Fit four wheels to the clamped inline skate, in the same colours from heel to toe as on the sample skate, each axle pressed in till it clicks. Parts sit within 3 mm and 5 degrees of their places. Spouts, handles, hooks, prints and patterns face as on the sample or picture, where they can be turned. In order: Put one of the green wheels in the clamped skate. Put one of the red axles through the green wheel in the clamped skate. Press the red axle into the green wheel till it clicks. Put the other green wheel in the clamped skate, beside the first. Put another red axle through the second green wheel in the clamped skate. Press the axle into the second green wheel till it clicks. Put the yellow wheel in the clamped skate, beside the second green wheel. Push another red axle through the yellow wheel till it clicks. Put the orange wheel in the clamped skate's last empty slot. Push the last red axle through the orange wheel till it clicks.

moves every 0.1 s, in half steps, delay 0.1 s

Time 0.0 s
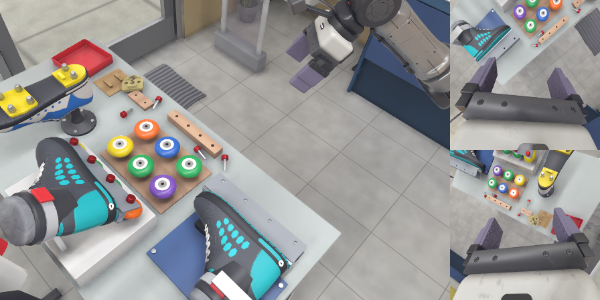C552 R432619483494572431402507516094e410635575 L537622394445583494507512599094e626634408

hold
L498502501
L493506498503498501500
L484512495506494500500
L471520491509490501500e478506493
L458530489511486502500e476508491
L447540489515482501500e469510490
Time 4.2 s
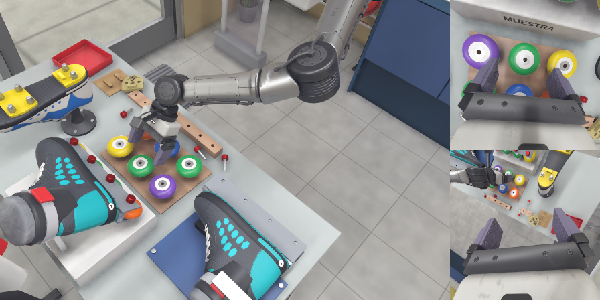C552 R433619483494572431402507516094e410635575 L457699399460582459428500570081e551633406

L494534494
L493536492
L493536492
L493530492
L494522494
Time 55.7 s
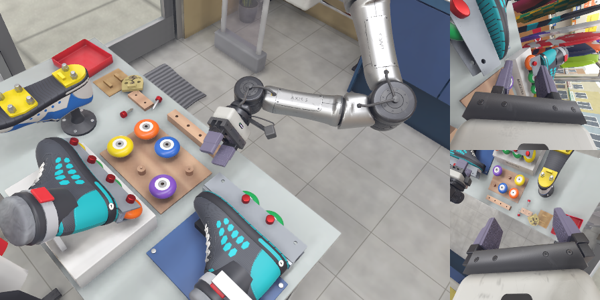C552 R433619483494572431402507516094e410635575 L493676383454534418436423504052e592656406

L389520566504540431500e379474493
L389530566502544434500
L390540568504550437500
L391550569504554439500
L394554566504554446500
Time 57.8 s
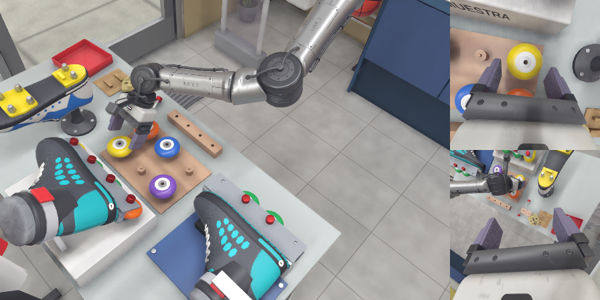C552 R433619483494572431402507516094e410635575 L440704413460582459428500570079e537651419

L493534492
L494524494
L497514497
L499506498
hold
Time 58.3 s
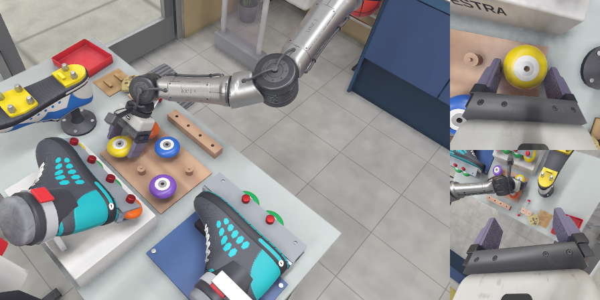C552 R433619483494572431402507516094e410635575 L438710412460582459428500570079e536653422

L500500500
L500500500500500500460
L500500500500500500460
L500502500500500500460
L500502500500500500460
L500500500500500500460
L500500500500500500490
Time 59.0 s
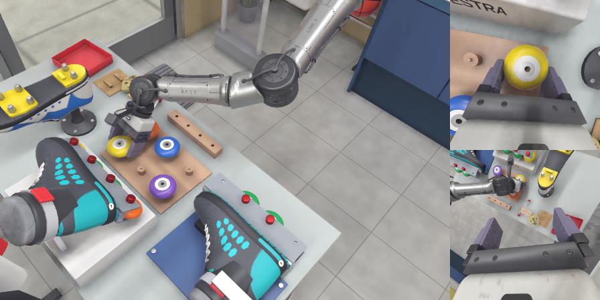C552 R433619483494572431402507516094e410635575 L438710412460582459428500570069e536653422

L500500500500500500490
L500500500500500500490
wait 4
L500490500
L500478500
L502458499
L506446498
L526446495
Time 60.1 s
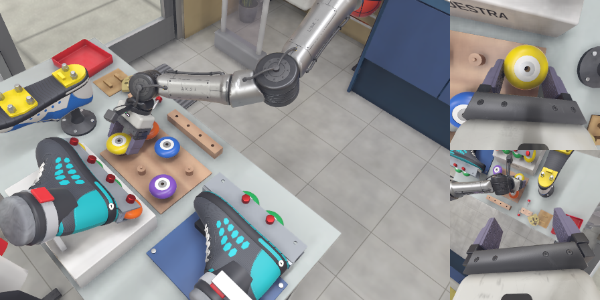C552 R433619483494572431402507516094e410635575 L439704412460582459428500570069e537650419

L551458493
L583476488
L606490482
L622498479
L628502477
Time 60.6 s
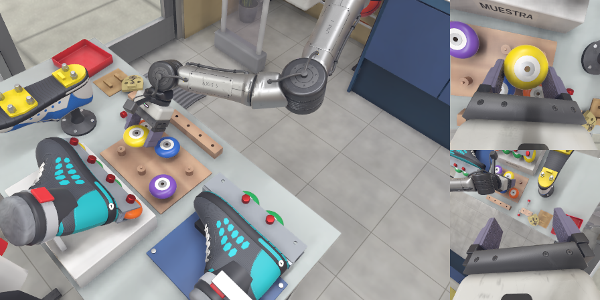C552 R433619483494572431402507516094e410635575 L458696409460582459428500570069e558647407

L628504473
L625506470
L624506468
L622510466
L619510465
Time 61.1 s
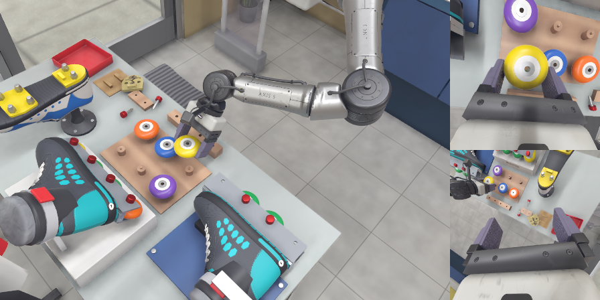C552 R433619483494572431402507516094e410635575 L491697401460582459428500570069e591644402

L612512463e609468505
L594512465e590472509
L570508470
L538508474
L510508473
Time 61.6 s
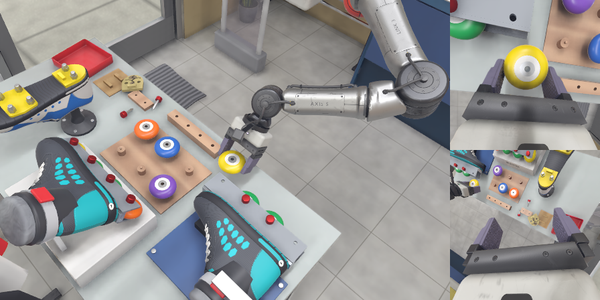C552 R433619483494572431402507516094e410635575 L516700393460582459428500570069e613638404

L495506479
L489502487
L493500492
hold
hold
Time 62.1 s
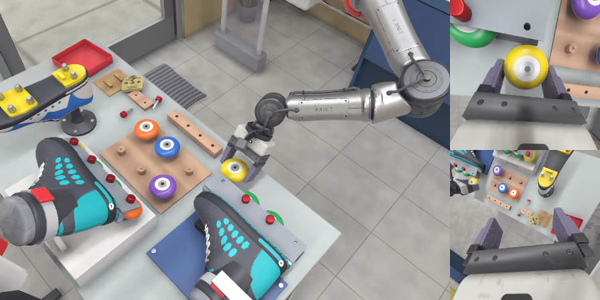C552 R433619483494572431402507516094e410635575 L515701389460582459428500570069e611638404

L498500501
hold
hold
hold
L499498496
L493498492
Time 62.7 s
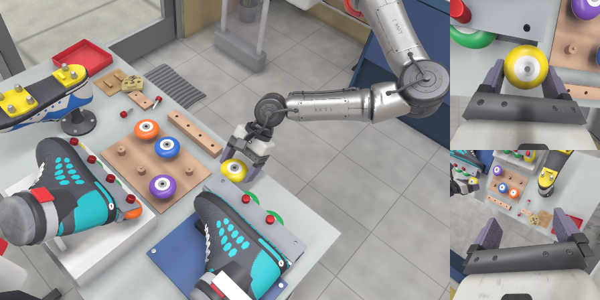C552 R433619483494572431402507516094e410635575 L515701388460582459428500570069e611639404

L485498486
L481498481
L480498477
L480500477
L481500483
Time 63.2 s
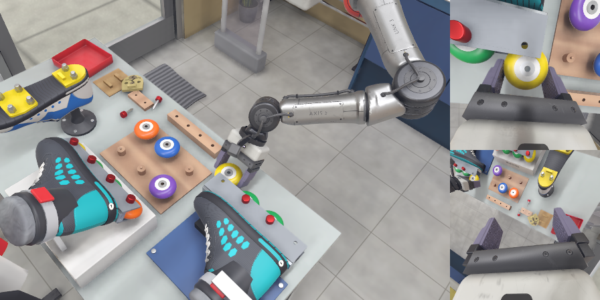C552 R433619483494572431402507516094e410635575 L510701384460582459428500570069e606639403

L488498489
L496498495
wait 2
L499498498500500500510
L499498498500500500505
hold
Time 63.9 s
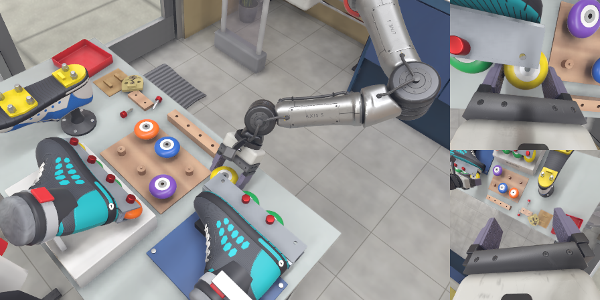C552 R433619483494572431402507516094e410635575 L508701382460582459428500570069e605639402

hold
L503502501
L507502508
L513504514
L523506524
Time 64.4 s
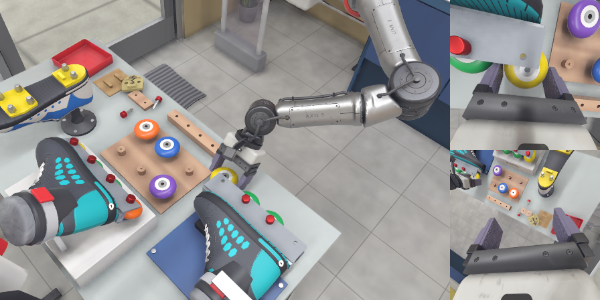C552 R433619483494572431402507516094e410635575 L509701383460582459428500570074e606639403

L529508530500500500476
L527506529
L518504521
hold
hold
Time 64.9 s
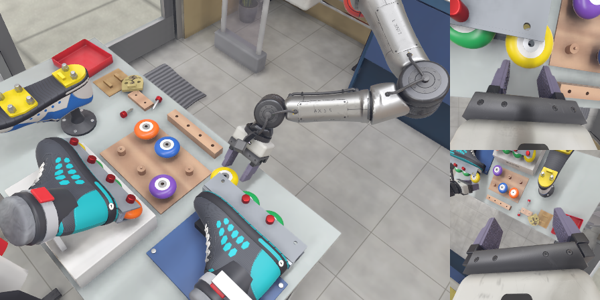C552 R433619483494572431402507516094e410635575 L515702389460582459428500570050e611639404

L499500496
L498500494
L496498489
L495496485
L493496481
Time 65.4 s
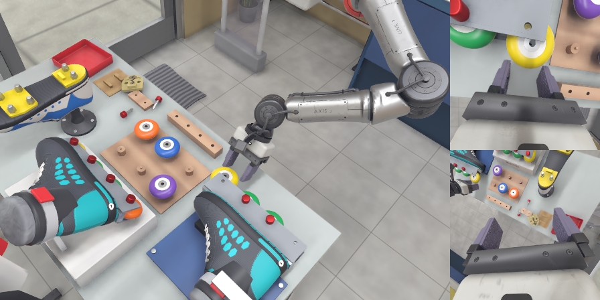C552 R433619483494572431402507516094e410635575 L514702388460582459428500570050e611639404

L493496481
L497496484
L497496491
hold
hold
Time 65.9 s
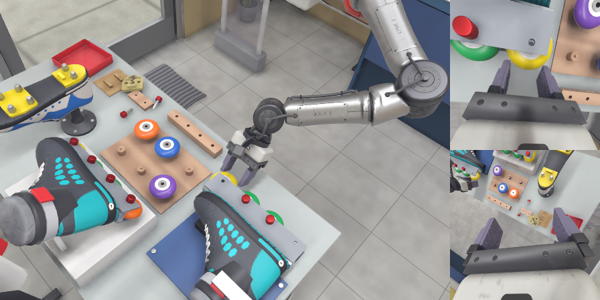C552 R433619483494572431402507516094e410635575 L513701384460582459428500570050e610639403

hold
L509498507
L514494516
L510492528502500499500
L497490539504500499476
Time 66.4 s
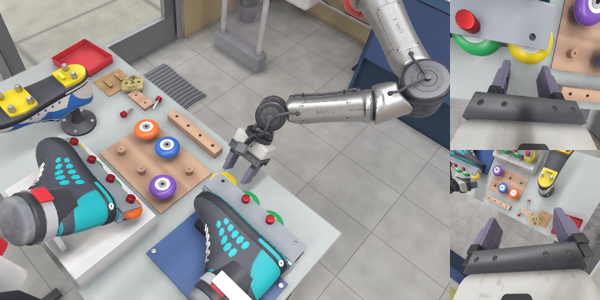C552 R433619483494572431402507516094e410635575 L515700387460582459428500570050e612638404

L468490553508498497500
L440488565511498496500
L416490576513498495500
L405490581515498495500e389514490
L397494582516496492500
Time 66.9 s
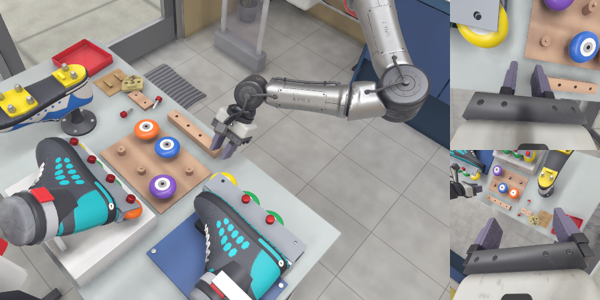C552 R433619483494572431402507516094e410635575 L499697405464587467427495568026e594642401

L394494579516496492500
L391498576515498495500
L390500574515498495500
L387504571516496492500
L381506566516496492500
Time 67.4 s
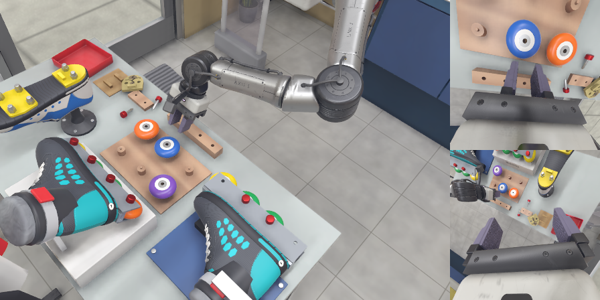C552 R433619483494572431402507516094e410635575 L470697425471593480424491565026e560646406

L378508563514498493500
L377510560514498493500
L382512551515496495500
L394514543513496495500
L421516529508498497500
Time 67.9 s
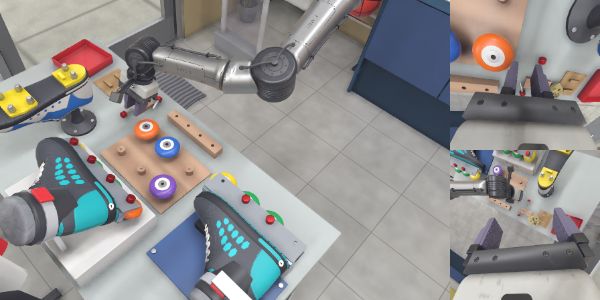C552 R432619483493572431402506516094e410635575 L439700440478597492422487561026e529648425

L447516518504500499500
L474516505502500499500
L491516499
hold
L499504498
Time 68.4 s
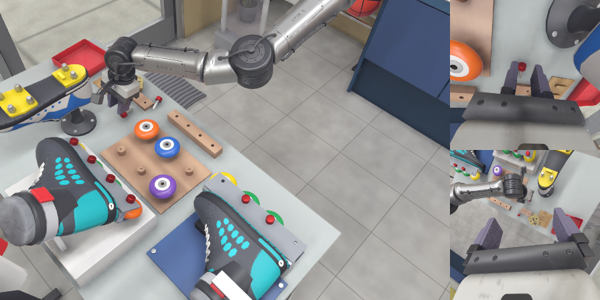C552 R433619483494572431402507516094e410635575 L431704442479598494421487560026e521649432

L499502498
hold
hold
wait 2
L500504500
L500512500
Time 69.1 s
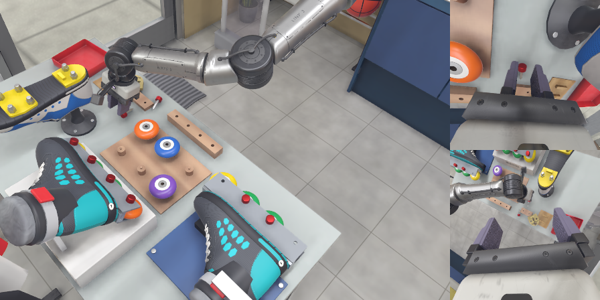C552 R433619483494572431402507516094e410635575 L431704442479598494422486560026e521649432

L497522499
L496530499
L496534499
L496532499
L497524499
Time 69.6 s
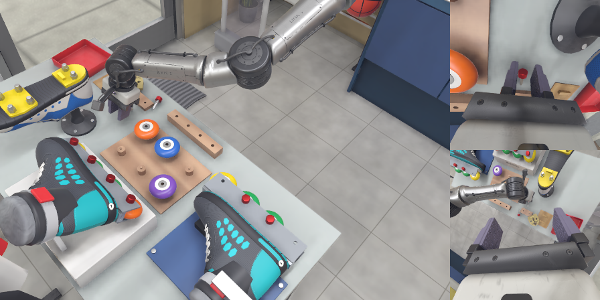C552 R433619483494572431402507516094e410635575 L430711442479598494422486560026e520653436

L500516500
hold
L500502500
L500500500500500500474
hold
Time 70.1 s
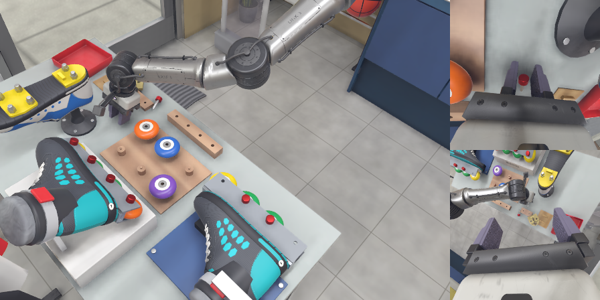C552 R433619483494572431402507516094e410635575 L430714442479598494421486560026e520654436

L500500500
hold
hold
hold
L500490500
L502478499
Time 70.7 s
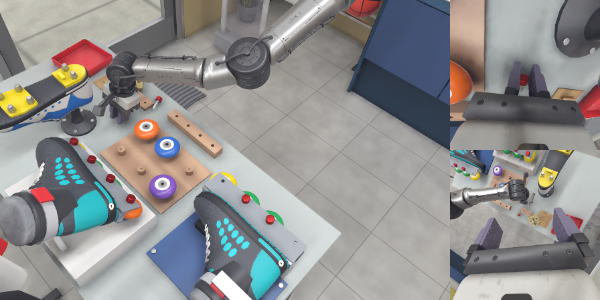C552 R433619483494572431402507516094e410635575 L430713442479598494421486560018e520653436

L504458499
L510442499498500501500
L521438486492498503500e524468458
L536444471486496507500
L557458451476494510500
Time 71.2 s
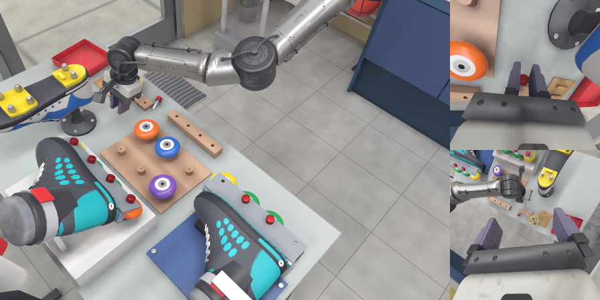C552 R432619483494572431402507516094e410635575 L435699439476596488421488560018e526647427

L573470435467492516500
L585474420460490518500
L593472413454488520500
L594472410452488521500
L593472413455490522500
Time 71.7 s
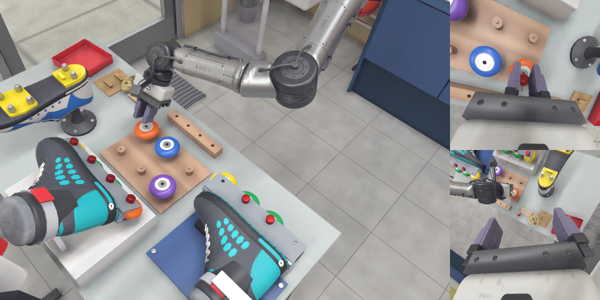C552 R433619483494572431402507516094e410635575 L457691418463580452417496556018e549643410

L595470412455490522500
L595470412455488522500
L595470414453488523500
L595468414453490523500
L597466414453490523500e597488486
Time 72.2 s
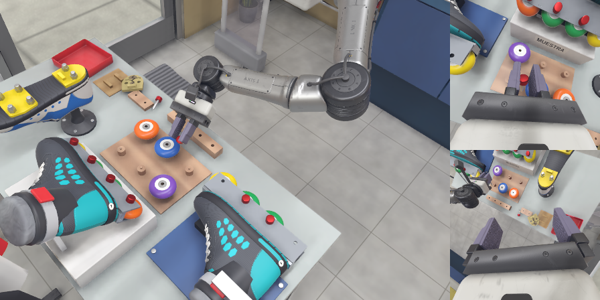C552 R432619483494572431402507516094e410635575 L482683395456544421412500548018e576642402

L596466416455490522500
L586470426458490521500
L574476438463492517500
L554486454473494514500
L534498469482496508500
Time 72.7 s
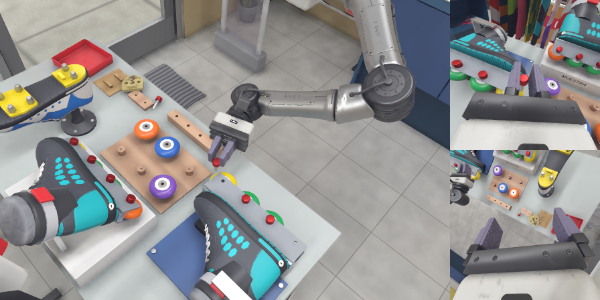C552 R433619483494572431402507516094e410635575 L504676377458507409409500542018e596640401

L514506487
L503512497
L500510500
hold
hold
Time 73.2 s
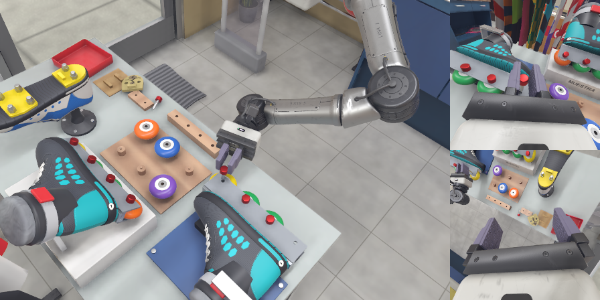C552 R433619483494572431402507516094e410635575 L506678375459503409409500541018e597642402

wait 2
L498502501
L498508501
L500512500
L500512500
L500512500
L500512500
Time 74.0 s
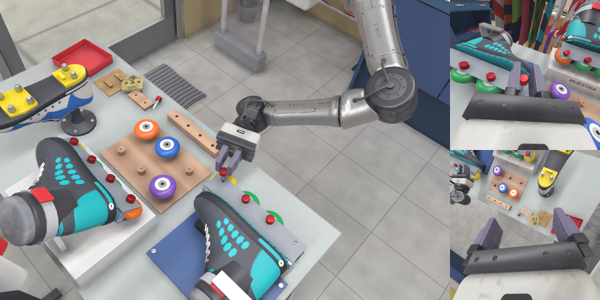C552 R433619483494572431402507516094e410635575 L506680375459503409409500541018e596643402

L500512500
L501512502
L501512502
L498512501e494502500
L498510501e493498498
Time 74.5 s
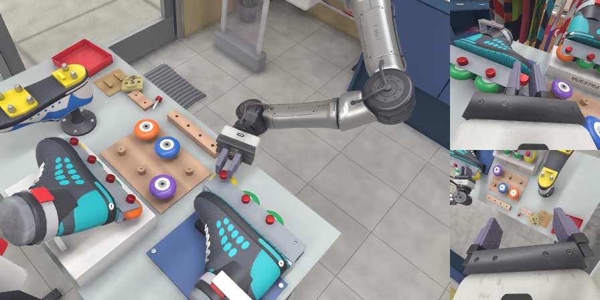C552 R433619483494572431402507516094e410635575 L506684375459503409409500541018e595644402

hold
hold
hold
L500502500
L500506500
L500510500
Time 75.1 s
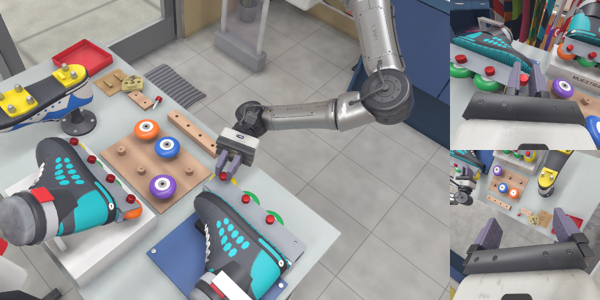C552 R433619483494572431402507516094e410635575 L506685375459503409409500541018e594644402

L500510500
L500510500
L500510500
L500512500
L500512500
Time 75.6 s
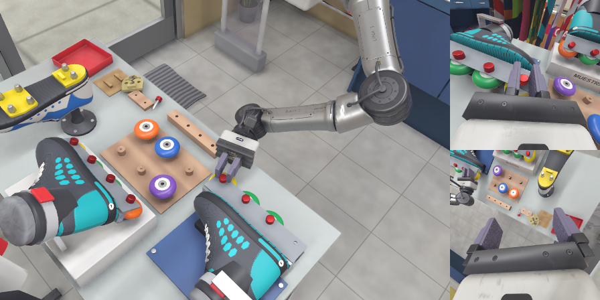C552 R433619483494572431402507516094e410635575 L506688375459503409409500541018e594646403

L500510500
L500516500
L500520500
L500524500
L501528502
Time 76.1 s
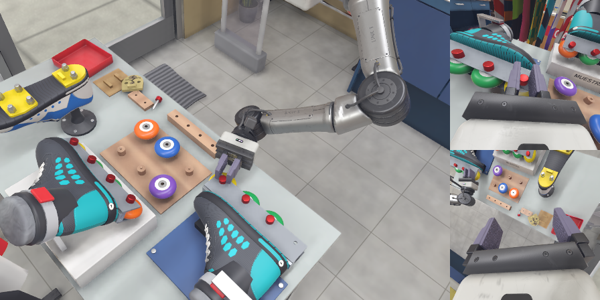C552 R433619483494572431402507516094e410635575 L506688375459501409409500541018e593647403

L500530500
L501530502
L499502503500500500500
L499502503501502497500
hold
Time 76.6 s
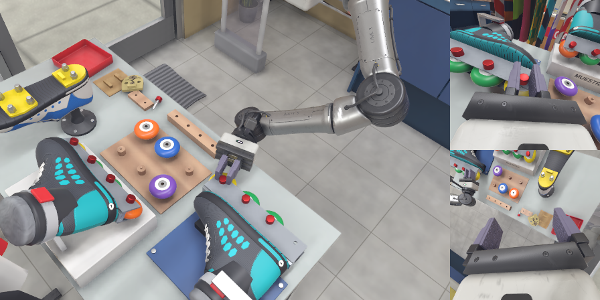C552 R432620483494572431402507516094e410635575 L506689375460501408408499540018e593647403

hold
hold
hold
L499502503502500499512
L499502503503500497500
hold
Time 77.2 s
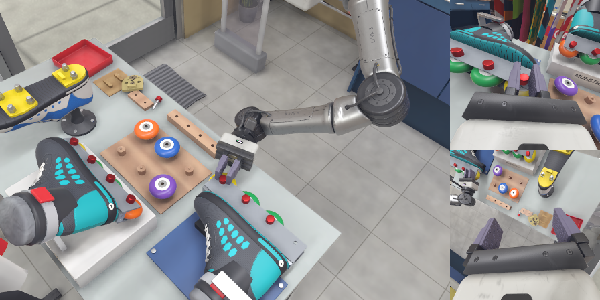C552 R433619483494572431402507516094e410635575 L506689375460502408408499540018e593647403

L499502503502502499500
hold
hold
hold
L504494505
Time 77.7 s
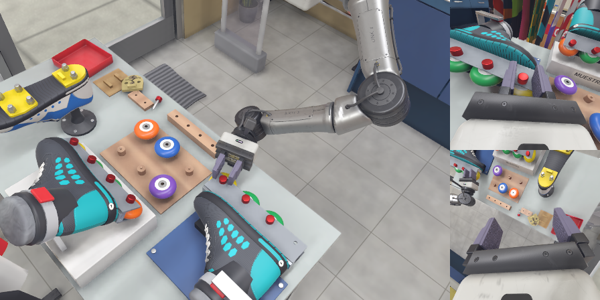C552 R433619483494572431402507516094e410635575 L505689376459503409409500541030e594647403

L507486514
L505476528501500497500
L502472542505502496540
L482482557511506494540
L458498569517508488540
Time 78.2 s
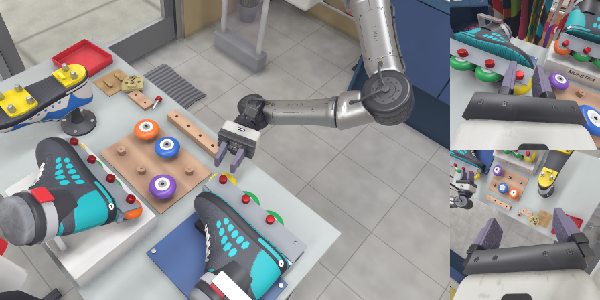C552 R433619483494572431402507516094e410635575 L505684384457508410410501543032e595645402

L432510585522512484540e436506499
L417516596528516482538e418508503
L408522602531518479500e410512508
L406526600533518478500e403512514
L402530595531520479500e401510519
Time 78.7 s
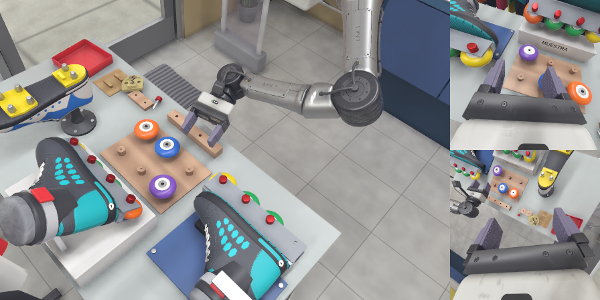C552 R433619483494572431402507516094e410635575 L484689409450537422417504555077e574648404

L399530592531520481500
L404530584530518481500
L414528574526516485500
L434526553519514489500
L455524530512510492500
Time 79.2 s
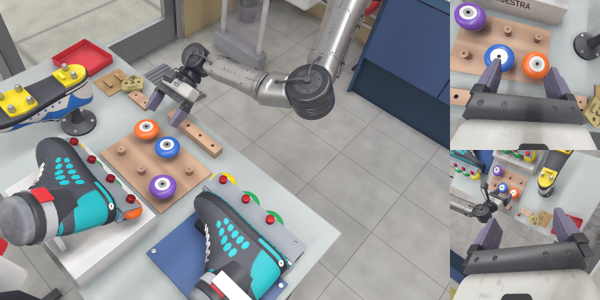C552 R432619483493572431402506516094e410635575 L460696430446562442427500568079e552651412

L476520510
L489516499502500499500
L497512497
hold
hold
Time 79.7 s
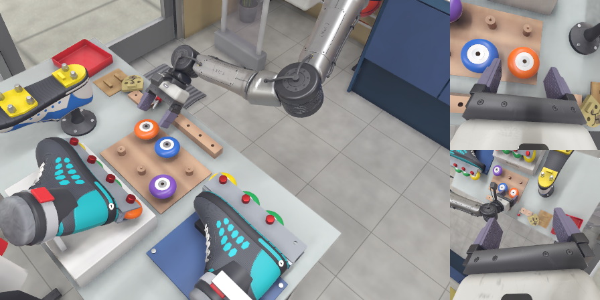C552 R433619483494572431402507516094e410635575 L457700431447564445428500569079e549652413

hold
hold
L499504498
L499508496
L496516495
L494522494
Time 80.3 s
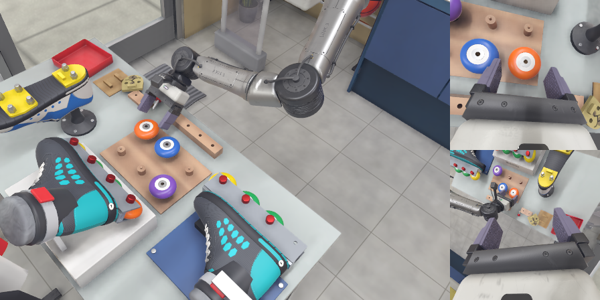C552 R433619483494572431402507516094e410635575 L457702430447564445428500569079e549653414

L490526491
L490528489
L490528491
L494524494
L494516496
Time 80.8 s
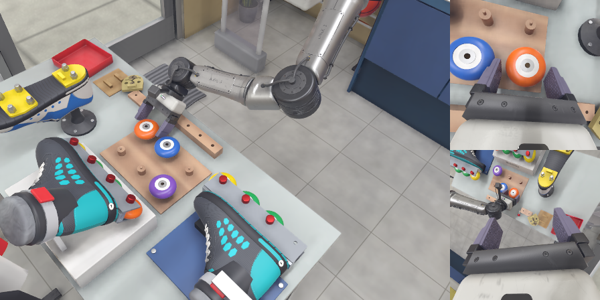C552 R433619483494572431402507516094e410635575 L454709428447564445428500569079e548656416

L496510495
hold
L500502500
L500500500500502500460
L500500500500500500460
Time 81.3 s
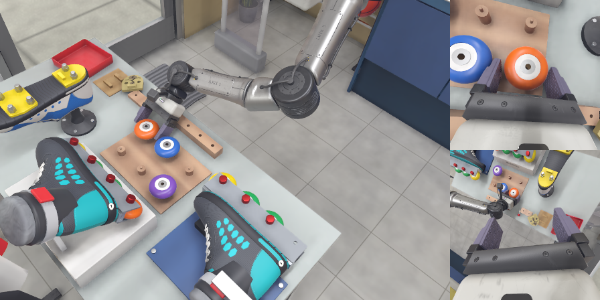C552 R433619483494572431402507516094e410635575 L454710427446564445428500570079e548657416

L500500500500500500460
hold
L500500500500500500460
L499500498500500500460
L500500500500500500490
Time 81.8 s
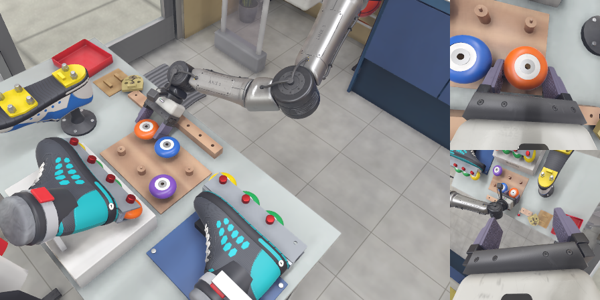C552 R433619483494572431402507516094e410635575 L454710427446564445428500570069e548657416

L500500500500500500490
L500500500500500500490
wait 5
L500488500
L502474499
L504454499
L509442497
L530444488
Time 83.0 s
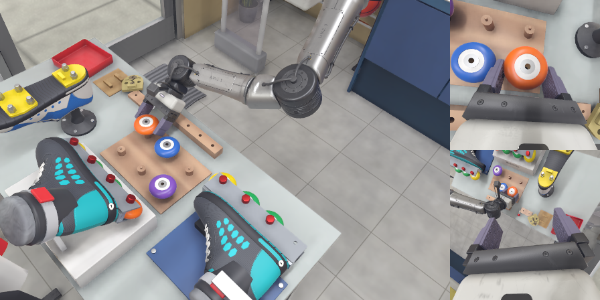C552 R433619483494572431402507516094e410635575 L455702427446564445428500570069e549653414

L558456478
R502502499 L591470464
L613480453e610470456
L623486445
L624490442
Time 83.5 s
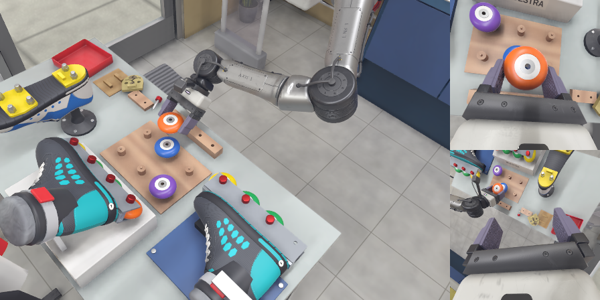C552 R433619483494572431402507516094e410635575 L479694417446564445428500570069e572645403

L623492439
L621494433
L616498430
L612500427
L609502424
